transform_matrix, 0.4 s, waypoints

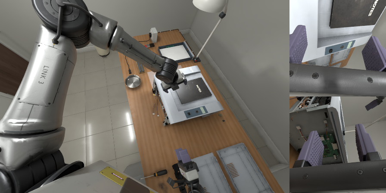R 237 -170 257, 78 63 0, 0 0 100, 55. L 531 -17 364, 31 -37 -88, 55 -68 48, 94. Base. Head 24 66. Camera 214 24 826, 37 17 -91, 41 -91 0
right matrix: -0.626 0.003 0.779 0.237 0.779 -0.003 0.626 -0.170 0.004 1.000 0.000 0.257; gripper: 0.055
left matrix: 0.777 0.551 0.305 0.531 0.630 -0.683 -0.370 -0.017 0.005 0.479 -0.878 0.364; gripper: 0.094
base: 0.000 0.000 0.000
head: 0.419 1.152

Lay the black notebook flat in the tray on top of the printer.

right matrix: -0.629 0.008 0.778 0.238 0.778 0.007 0.629 -0.169 0.000 1.000 -0.011 0.257
left matrix: 0.777 0.553 0.300 0.512 0.629 -0.684 -0.369 0.005 0.001 0.476 -0.879 0.389
head: 0.418 1.151
